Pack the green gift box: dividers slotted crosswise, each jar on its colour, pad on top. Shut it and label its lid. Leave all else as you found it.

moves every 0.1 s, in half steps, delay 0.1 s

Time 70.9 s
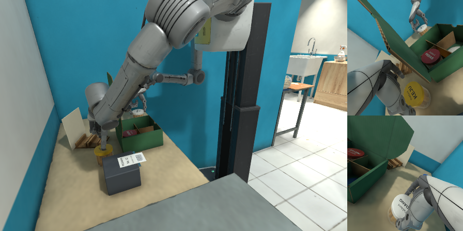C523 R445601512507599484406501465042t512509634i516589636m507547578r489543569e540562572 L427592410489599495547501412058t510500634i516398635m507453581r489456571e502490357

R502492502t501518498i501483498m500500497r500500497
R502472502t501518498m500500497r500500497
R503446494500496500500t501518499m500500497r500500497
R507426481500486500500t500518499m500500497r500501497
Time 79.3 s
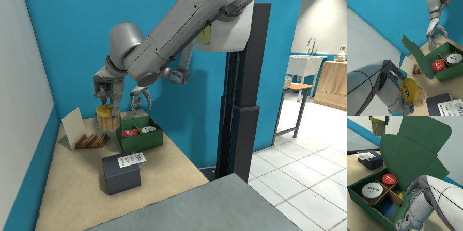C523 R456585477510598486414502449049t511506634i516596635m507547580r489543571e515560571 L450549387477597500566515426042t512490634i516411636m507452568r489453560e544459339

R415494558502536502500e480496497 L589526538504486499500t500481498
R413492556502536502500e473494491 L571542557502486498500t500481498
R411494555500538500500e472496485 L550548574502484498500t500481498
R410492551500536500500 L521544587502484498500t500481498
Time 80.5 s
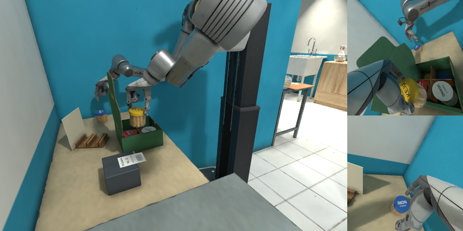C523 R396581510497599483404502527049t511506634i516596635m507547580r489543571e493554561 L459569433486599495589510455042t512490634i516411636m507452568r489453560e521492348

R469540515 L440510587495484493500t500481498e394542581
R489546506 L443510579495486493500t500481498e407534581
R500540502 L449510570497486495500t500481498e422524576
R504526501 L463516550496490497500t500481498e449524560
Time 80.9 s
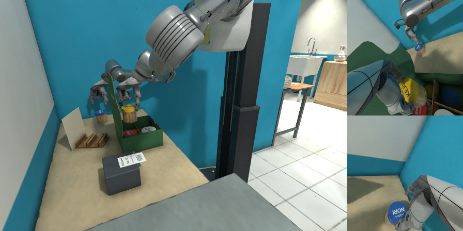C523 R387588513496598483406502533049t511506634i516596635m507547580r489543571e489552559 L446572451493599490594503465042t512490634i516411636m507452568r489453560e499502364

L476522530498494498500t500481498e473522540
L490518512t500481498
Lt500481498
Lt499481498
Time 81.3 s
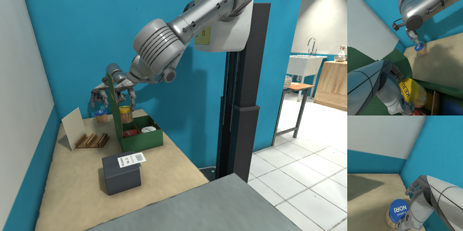C523 R388592513495598483406501533049t511506634i516596635m507547580r489543571e490553559 L440576459496599489596500471042t512490634i516411636m507452568r489453560e491506374

Lt499481498
Lt499481498
Lt499481498
Lt499481498i502518498
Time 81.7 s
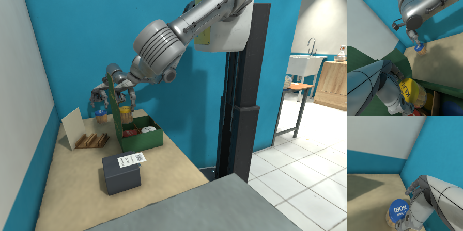C523 R388592513495598483406501533049t511506634i516596635m507547580r489543571e490553559 L440576459496599489596501470042t512490634i516411636m507452568r489453560e492506374

Lt499481498
L502498498t499481498
Lt499481498
Lt499481498
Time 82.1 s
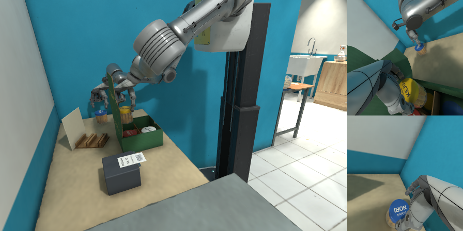C523 R388592513495598483406501533049t511506634i516596635m507547580r489543571e490553559 L440577459496599489596501470042t512490634i517411636m507452568r489453560e492506374

Lt499481498
Rt500497500i500503500 L502504500t499481498
Rt499494500i500506500 L502520500t499481498
Rt499495500 L502538500t499481498
L502552500t499481498
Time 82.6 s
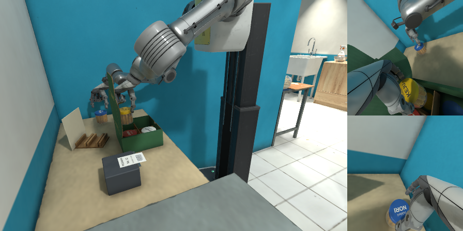C523 R388592513495598483405501533053t511503634i516599636m507547580r489543571e490553559 L440579459496599489596501471042t512490634i517411636m507452568r489453560e492507374

L502558500t499481498e509530516
L504558501t500481498e507528516
L504550501t500481498
L502538500t500481498
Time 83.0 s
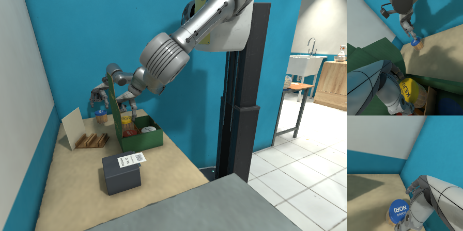C523 R388592513495598483406501533057t510501634i516601636m507547580r489543571e490553559 L440591459496599489596501470042t512490634i517411636m507452568r489453560e495514377

L502526500t500482498
L502522500t500482498
L502518500t500481498
L502508500t500481499
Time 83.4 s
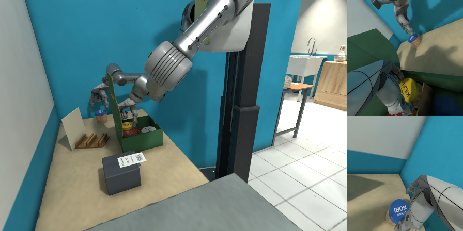C523 R388592513495598483405501533057t510501634i516601636m507547580r489543571e490553559 L440599459496599489596501470042t512490634i517411636m507452568r489453560e497519378

Lt500481499
Lt500481499
L502498500t500481498
R502502500 Lt500481498
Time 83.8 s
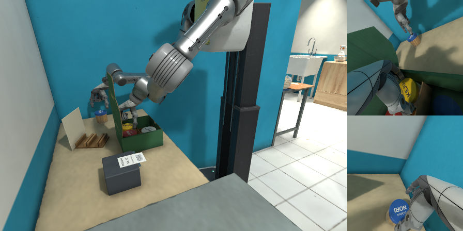C523 R388592513495598483405501533057t510501634i516601636m507547580r489543571e490553559 L440600459496599489596501470042t512490634i517411636m507452568r489453560e497520379

R500514500 Lt500481498
R500524500 Lt500482498
R502526500 Lt500482498
R502526500 Lt500481498
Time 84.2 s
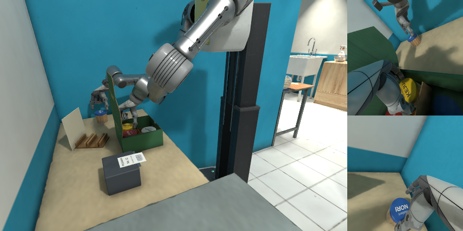C523 R387596513495598483405501533057t510501634i516601636m507547580r489543571e490553558 L440600459496599489596501470042t512490634i517411636m507452568r489453560e497520379

R502526502e496498499 Lt500481498
R502520500e496496499 Lt500481498
Re496498497 Lt500481498
Lt500481498
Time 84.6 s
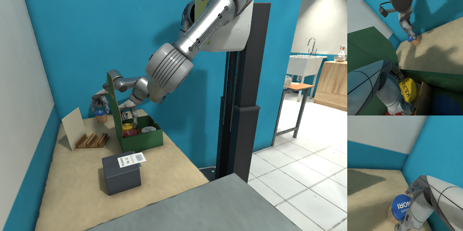C523 R387601513495598483405501533057t510501634i516601636m507547580r489543571e491553558 L440600459496599489596501470042t512490634i517411636m507452568r489453560e497519379

Lt500481498
Lt500481498
Rt500502500i500498500 Lt500489499i500511499
Rt501505500i500496500 Lt500498500i500502500
Ri500496500 Lt500501500i500499500
Rt501505500i500495500
Rt501505500i500495500 Li500499500
Ri500496500 Lt500501500
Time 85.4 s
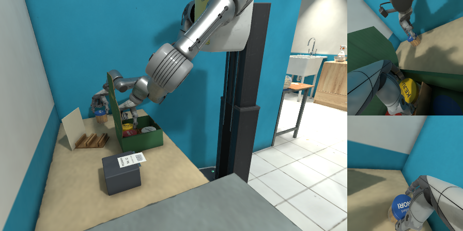C523 R387601513495598483406501533051t511505634i516597636m507547580r489543571e491553558 L440600459496599489596501470045t512492634i517410636m507452568r489453560e497520379

Rt501504500i500495500 Lt499503500i500497500
Rt501504500i500495500
Rt500499500i500501500 Li500497500m500501502r500501502
Rt500505500i500495500m500500499r500500499 Lt500499500i500497500m500501506r500503506
Rt501512500i501488500m500500497r500500497 Lt500499500m500502508r500503507
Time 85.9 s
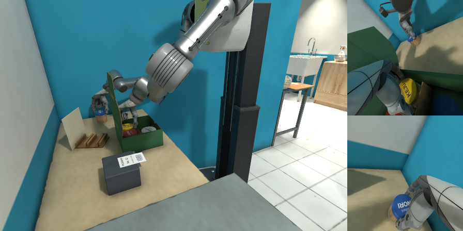C523 R387601513495598483405501533044t512509634i516592636m507547580r489543571e491553558 L440600459496599489596501470049t511495634i517406636m507452569r489454561e497519379

Rt501518499i501482499m500500496 Li499499500m500501508r500502507
Rt500517499r500500497 L502490500m500500506r500501505
Rt501518498i501483498m500500497r500500497 L502470500
Rt500518498m500500497r500500497 L504448501m500499502r500500502e486470487
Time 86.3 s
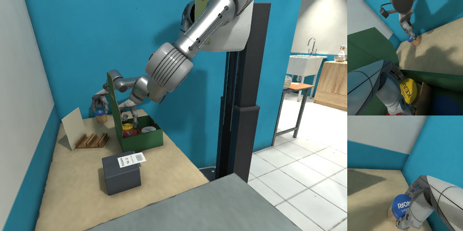C523 R387601513495598483405501533041t512511634i516590636m507547576r489543568e491553558 L440598459496599489596501471049t511494634i516404636m507454579r489457570e497519379

Rt500518498m500500497r500500497 L510426500502500500500e488458478
Rt500517498m500500497r500501497 L529416497508498499500e502458466
Rt500517498m500500497r500501497 L556420494514498500500e527470452
Rt500517498m500500497r500501497 L578430493520498500500e546482447
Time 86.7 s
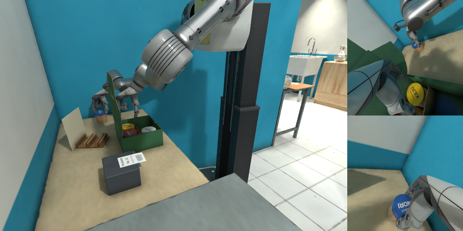C523 R387601513495598483405501533041t512511634i516590635m507547572r489544564e491553558 L444582458495600493596502471049t511494634i516404636m507453580r489457571e496512373

Rt500518499m500501497 L588434495523496498500e554488449
Rt500518499r500501498 L583432500521496498500e548486456
Rt500518499m500501498r500502499 L572424507519498497500e537482464
Rt500518498m500501499 L553428511517498497500e525482474
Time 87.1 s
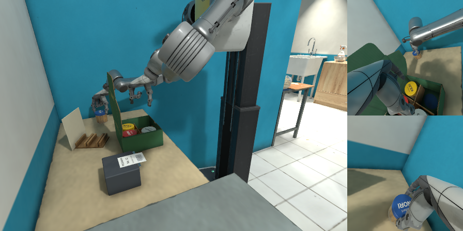C523 R387601513495598483405501533042t512511634i516590635m507548569r489545561e491553558 L462567458496600509596506474049t511494634i516404636m507453580r489457571e507508362

R502492502t500518498 L527450511513498498500e508484487
R502488502t500518498 L508470510
R502488502t500517498 L503478509504500499500
R502486500t500517498 L502478511504500499500e486482500
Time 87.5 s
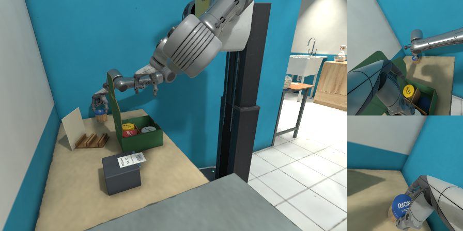C523 R387599513495598483406501533042t512511634i516590635m507549568r489547561e491553558 L467557460497599517597507476049t511494634i516404636m507453580r489457571e510506359

R502484500t500517498 L503476517506500501500e445428502
R502484500t500518498 L503478515e398354515
R502486502t500518498 L499478504502500498500e396326526
R502488502t500517498 L498478502503498496500e423356531
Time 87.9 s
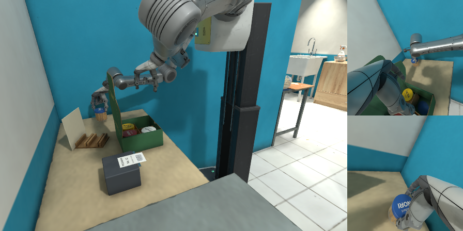C523 R387597513495598483406501533042t512511634i516590635m507549568r489547561e491553559 L467553463496598520597509476049t511494634i516404636m507453580r489457571e498490360

R510480500501500504500t500517498 L495468505505498497500e443374537
R538458492506502511500t500517499 L481442517511498496500e455364539
R568444484509502518500t500518499 L463420528513498496500e474374532
R591452477508500522500t500518499 L448416531513496496500e492402521
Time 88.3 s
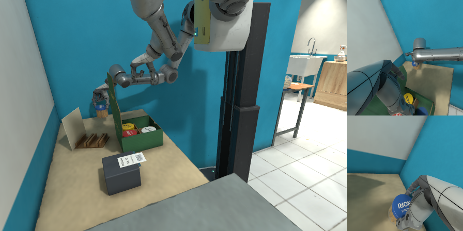C523 R392590512490598486406495533042t512511634i516590635m507549568r489547561e494554559 L463543466497596527597509478049t511494634i516404636m507453580r489457571e485461368

R602462473508500522500t500518498 L438420532515496497500e502422513
R603466467509500518500t500518498e556516518 L428428528515496497500
R598470460508500514500t500518498e537510519 L421436525513496496500
R590468451505500509500t500517498e527508499 L413442523511494496500
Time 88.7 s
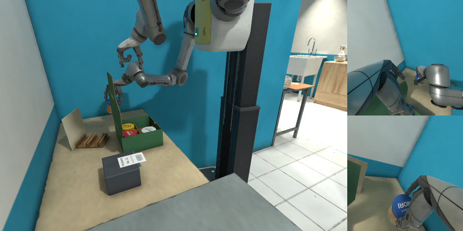C523 R413582506474596493408478533042t512511634i516590635m507549568r489547561e509560562 L449527472500593537598507482049t511494634i516404636m507453580r489457571e484442372

R581464441501500504500t500517498e507502485 L409452519511494498500
R577466430500502500500t500518498e482498476 L405464512511494498500
R572470423499504496500t500518498e479500456 L400476503509492495500
R573476421495504491500t500518498e500504433 L400496493507492497500
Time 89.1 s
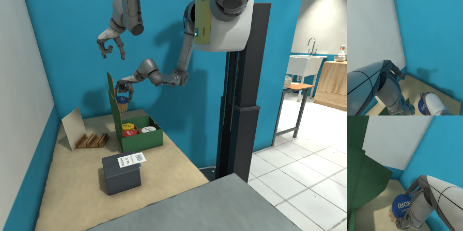C523 R430575493471596494409475534042t512511634i516590635m507549568r489547561e511560561 L428517476502590544599505487049t511494634i516404636m507453580r489457571e483434377

R576484424493506484500t500518498e520506422 L403518483507492497500
R580490427491506482500t500518498e530504420 L410538472505490497500
R579494431491504480500t500517498e536502425 L417552463503490496500
R576500436490504478500t500517498e514498442 L428564459503490496500
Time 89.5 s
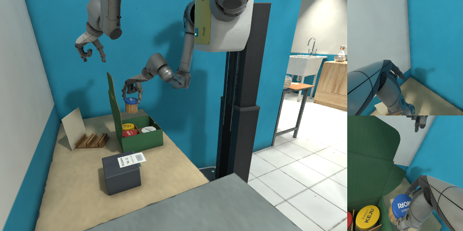C523 R447572476481598489409487538042t512511634i516590635m507549568r489547561e515562546 L406521472502588548600501493049t511494634i516404636m507453580r489457571e478436382

R564506448491504480500t500518499e492494466 L437572456503490496500
R542518469495502485500t500518499e493496484 L441580455501490496500
R521524485t500518499e503500494 L447584454499488496500
R509514497499500496500t500518498e504500499 L453588453499488496500
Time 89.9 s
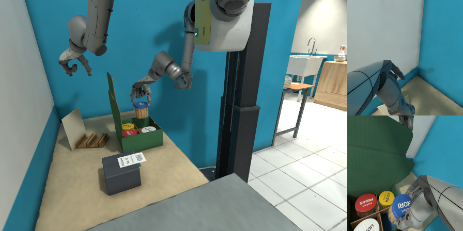C523 R459575466493599485409500541042t512511634i516590635m507549568r489547561e517561537 L392537462503587550600497500049t511494634i516404636m507453580r489457571e473448384

Rt500518498e498500500 L461588455499488496500
R502498502498500500500t500518498 L465592455499488496500
Rt500517498 L471592458499488496500
Rt500517498 L481582470496490497500
